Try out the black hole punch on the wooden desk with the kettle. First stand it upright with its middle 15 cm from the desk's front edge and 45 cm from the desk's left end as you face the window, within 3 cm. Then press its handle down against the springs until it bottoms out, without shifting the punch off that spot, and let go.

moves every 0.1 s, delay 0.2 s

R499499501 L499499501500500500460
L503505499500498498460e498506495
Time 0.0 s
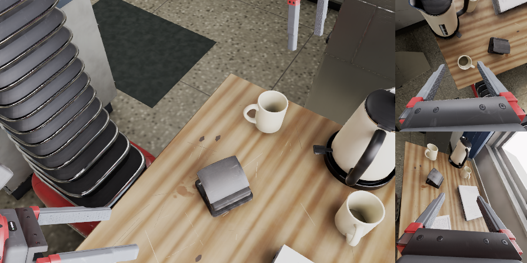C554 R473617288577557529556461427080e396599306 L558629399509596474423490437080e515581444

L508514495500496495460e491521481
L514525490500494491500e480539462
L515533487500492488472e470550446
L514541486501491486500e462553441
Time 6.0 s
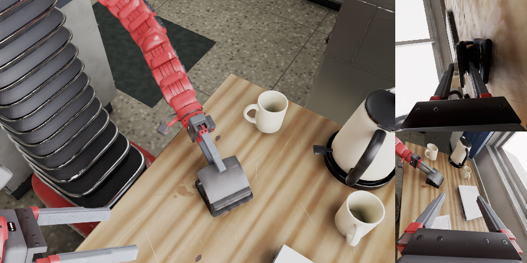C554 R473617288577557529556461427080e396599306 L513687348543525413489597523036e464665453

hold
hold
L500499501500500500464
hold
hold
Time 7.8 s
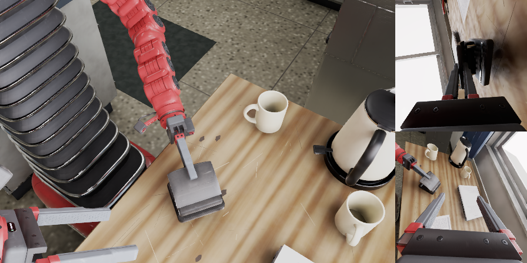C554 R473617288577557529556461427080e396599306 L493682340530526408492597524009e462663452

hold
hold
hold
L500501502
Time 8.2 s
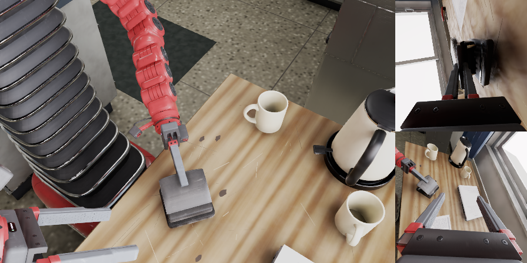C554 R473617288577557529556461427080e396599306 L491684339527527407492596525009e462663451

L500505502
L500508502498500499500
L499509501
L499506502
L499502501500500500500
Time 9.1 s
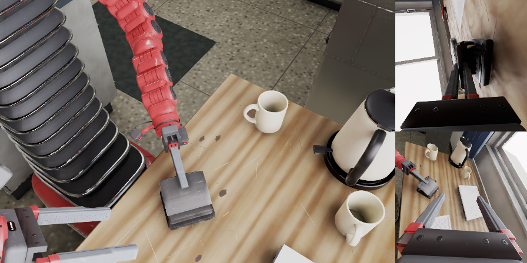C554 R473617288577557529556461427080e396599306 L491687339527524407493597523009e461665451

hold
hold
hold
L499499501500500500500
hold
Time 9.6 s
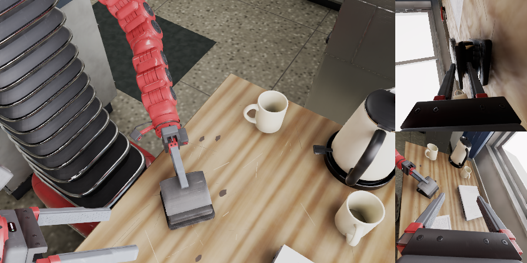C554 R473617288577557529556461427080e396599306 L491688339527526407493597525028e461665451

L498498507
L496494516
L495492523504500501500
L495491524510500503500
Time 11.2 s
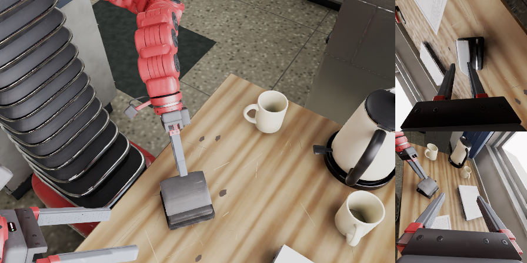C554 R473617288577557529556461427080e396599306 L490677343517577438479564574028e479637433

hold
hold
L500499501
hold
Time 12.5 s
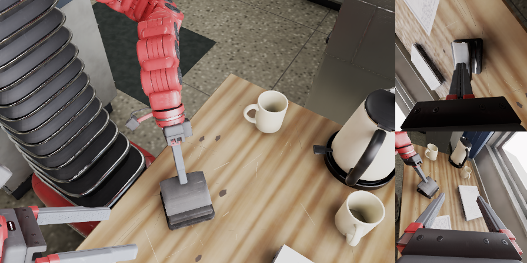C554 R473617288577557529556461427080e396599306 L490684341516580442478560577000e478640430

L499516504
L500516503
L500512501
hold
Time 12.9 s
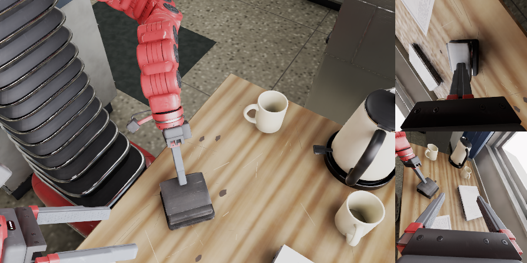C554 R473616289577557529556461427080e396598306 L490688343517579441478561576000e477641432

hold
hold
L501500499
L501493498
L501484496
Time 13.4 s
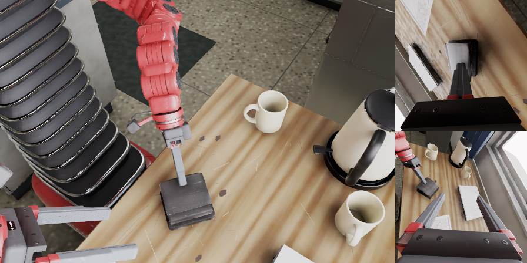C554 R473617288577557529556461427080e396598306 L490688343517580442478561576000e477641432

L502478494
L501475495
L501474498
L500479500e506488497
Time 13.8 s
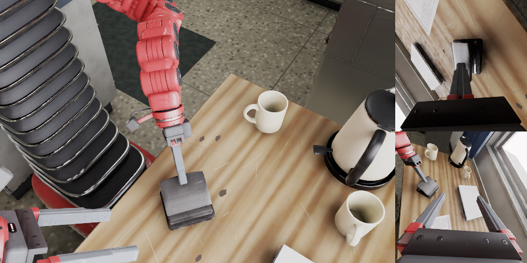C554 R473617288577557529556461427080e396599306 L490682341516580442478560577000e478638429

hold
hold
hold
hold
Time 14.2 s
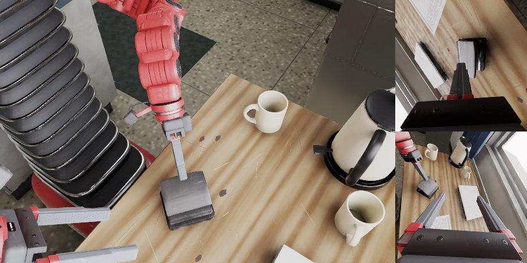C554 R473617288577557529556461427080e396599306 L490677340516580442478560577000e480635428

L500486501500500500540
L500474501500500500540
L500462501500500500540
L500459501500500500540
L500463502500500500540
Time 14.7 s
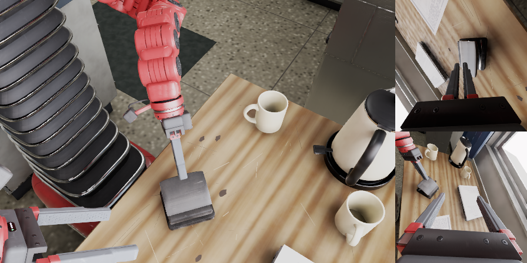C554 R473617288577557529556461427080e396599306 L490671340516580442478560577029e481633427

L500469501500500500536
L500482502500500500500
L500491501
hold
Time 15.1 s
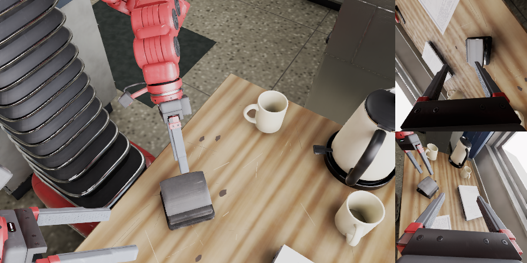C554 R473617288577557529556461427080e396599306 L490661341517580442478560577079e483628424

hold
hold
hold
hold
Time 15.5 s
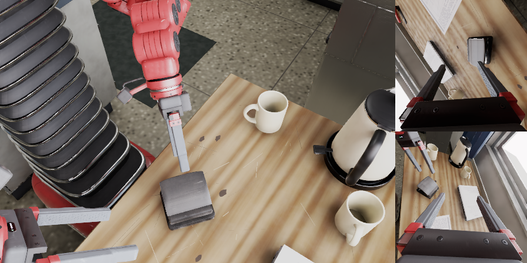C554 R473617288577557529556461427080e396599306 L490660340516580442478560577080e483628424

hold
hold
hold
hold
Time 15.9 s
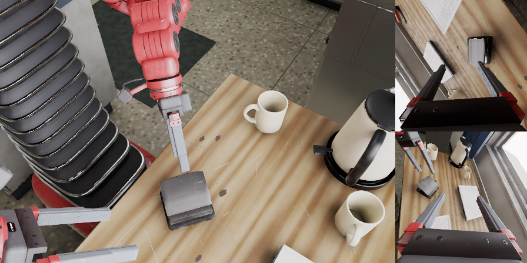C554 R473617288577557529556461427080e396599306 L490660340516580442478560577080e483627424

hold
hold
hold
hold
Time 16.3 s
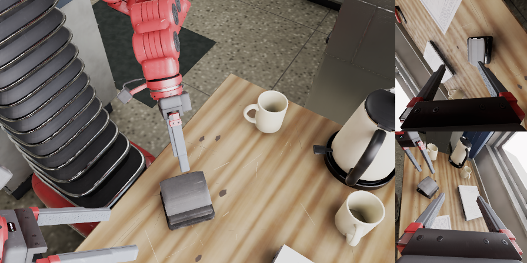C554 R473617288577557529556461427080e396599306 L490660340516580442478560577080e483628424

done
